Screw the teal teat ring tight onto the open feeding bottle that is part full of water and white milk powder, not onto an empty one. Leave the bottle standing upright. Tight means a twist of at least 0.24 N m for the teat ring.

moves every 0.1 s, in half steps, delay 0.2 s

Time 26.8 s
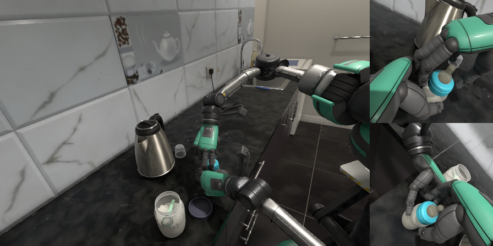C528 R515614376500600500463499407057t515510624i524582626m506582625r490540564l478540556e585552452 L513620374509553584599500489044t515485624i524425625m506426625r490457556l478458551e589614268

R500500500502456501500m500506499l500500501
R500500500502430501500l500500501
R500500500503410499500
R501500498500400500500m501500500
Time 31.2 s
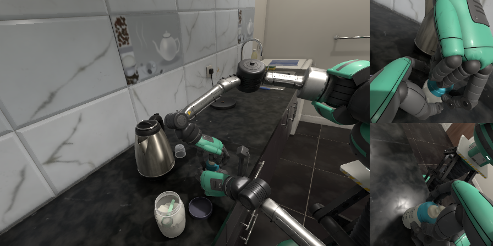C528 R515614376500600500599500490038t515520624i525573625m507574625r490541557l478541551e557550420 L513620374509553584599500489044t514485624i524425625m506426625r490457556l478458551e589613268

R500498500498604499500
R500498500498604499500e557494578
R500498500497602501500
R500498500499596502500 Lt504465491i498517496
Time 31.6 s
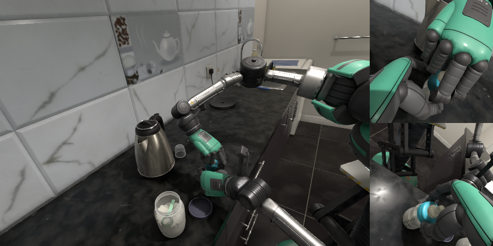C528 R515614376500600501572500430038t515521624i525573625m507574625r490543556l478542551e563550432 L513620374509553584599500489044t515485624i524425625m506426625r490457556l478458551e589613268

R500498500497582501500
R500498500497568501500t508530491
R498498499499550502500t511531491e532512529 Lt506467491i498519495m499520493
R498498499499532502500t514531491i496485496m498481494
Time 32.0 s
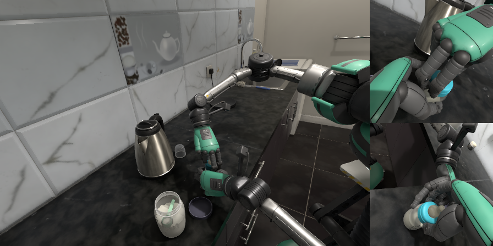C528 R515614376500600500512500401037t510521624i526572625m507575625r490543556l478541551e576549445 L513620374510553584599500489044t513483624i524424626m506425626r490457556l478458551e589613268

R497498501499520502500
Rt516531490
hold
hold
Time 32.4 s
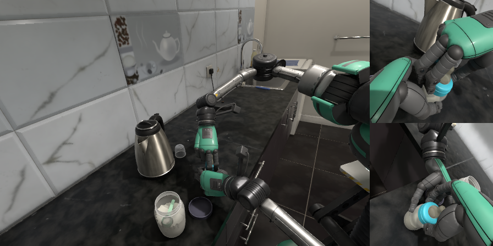C528 R515614376500600499486499401037t509521624i525571625m507575625r490543556l478541551e581551450 L513620374510553584599500488044t513483624i524424626m506424626r490457556l478458551e588613268

R497498501502512501500t516532490 Lt508468492
R496498501502522501500
R497498501500526500500t517532490i496484496
R497498501499524502500
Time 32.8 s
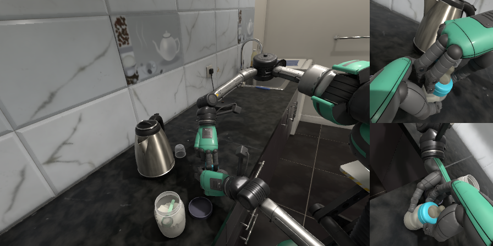C528 R515614376501600500481500402037t509521624i525572625m507574625r490543556l478541551e582551450 L513620374511553584599500488044t513483624i524424626m506424626r490457556l478458551e588613268

R497498501499518502500t519532490 Lt510468492i497520495m499521492
hold
Rt520532489
hold
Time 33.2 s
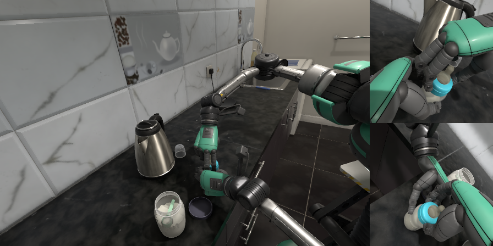C528 R515614376501600499470499405037t509521624i525571625m507574625r490543556l478541551e584551451 L514620374511553584599500487044t512482624i525424626m506424626r490457556l478458551e588613268

Rt515525494i497488497m499487496 Lt509476495i498516497m499517494
Rt506509499i499496499m499495499 Lt503492499i499505499m500506498
Rt499500500i500501500m500501500 Lt500501500i500499500m500499500
Rt500499500 Lt500501500i500499500m500499500
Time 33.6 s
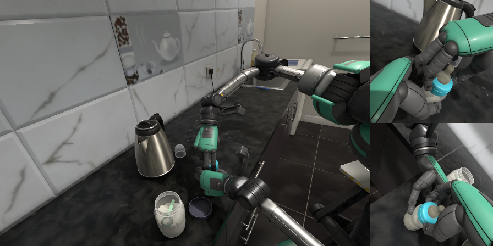C528 R515614376501600499469499405037t510521624i526572626m507574625r490543556l478542551e584551451 L514620374511553584599500487044t512483624i524423626m506424626r490457556l478458551e588613268

R500500500502502501500t500499500i499502500m500502500 Lt500502500i500499500m500499500
Rt501498500i499502500m500502500 Lt500502500i500498500m500498500
Rt502494500i499506500m500505500r500499501l500499501 Lt501505500i500495500m500495500r500501501l500501501
Rt504491500i499510500m500509500r500499502l501498503 Lt502508500i499492499m500493499r500501502
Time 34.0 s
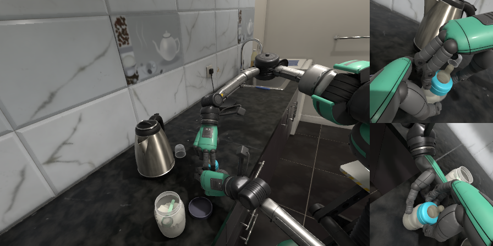C528 R514614376500600499468499405042t509518624i526574626m507576626r490543556l478541551e584551452 L514620374510553584599500489049t511485624i525421626m506421626r490457556l478458551e588614268

Rt504493500i499507500m500506500r500498506l501498505 Lt503506500i499495499r500502506l500501504
Rt504497501m500502500r500499504 Lt502503501i499499500r500501504l501501504
R502496501i499501500m500501500r500497504 L501498498t502501501i500500501l501501506
R502486501t501494500i499506500m500506500r500498503l500500502 L500492489t501506500i500494500m500494500r500502503
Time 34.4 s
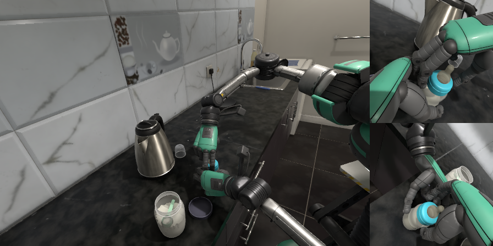C528 R514614376500600500468500405058t512510624i525583626m507583626r490542559l479540554e584551451 L514620374509553584599500489063t513492624i524414625m506415626r490458558l478459552e589614268

R502470501r500499503 L497484478t501511500i500489500m500489500r500502504l501501504
R504442499l500500502 L498470459l500500502
R513420500t501499500r500500502l500500502 L501456443r500500502l500500501
R525410503r500500502 L506446436r500499501
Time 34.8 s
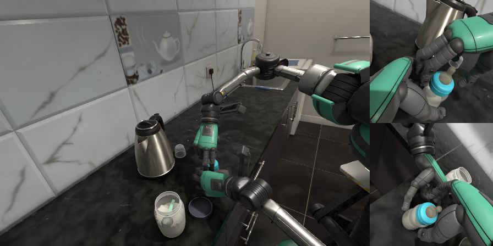C528 R515611376500600500468500405067t514506625i523588626m507588626r491539563l479539557e584551452 L513619372509553584599500489075t515498624i524408626m506408626r490461563l479461558e589613266

R535412504r500501501l500500501 L511440436r500499501e509484452
R532426505 L515438440r500499501e510484455
R525446503 L517438442
R512472502 L513450454
